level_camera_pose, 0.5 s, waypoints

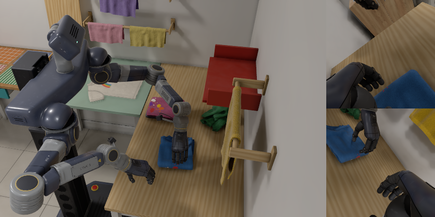R -97 1034 777, 0 100 0, 96 0 29, 46, tips 15 17 124, 21 77 126, 4 78 125, -13 78 122, -28 80 109. L 59 1115 971, 1 100 7, 9 -7 99, 46, tips 15 -17 125, 21 -77 125, 4 -77 125, -12 -78 122, -28 -79 109. Base. Camera 1982, 0 64 77, 100 0 0
R476759444500600500596500529046t500500500i500500500m500500500r500500500l500500500 L515779493501600507509493599046t500500500i500500500m500500500r500500500l500500500 B500500500

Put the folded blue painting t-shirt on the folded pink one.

R475757435500600500598500519046 L514783489500600508510492599045
